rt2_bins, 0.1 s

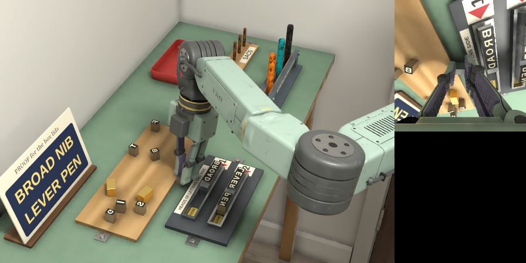R 671 -83 832, 14 11 -98, -66 75 -1, 16. Base. Camera 753 870 1685, -9 -78 -62, -99 10 1

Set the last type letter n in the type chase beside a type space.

0 128 128 136 128 128 128 233 128 128 128
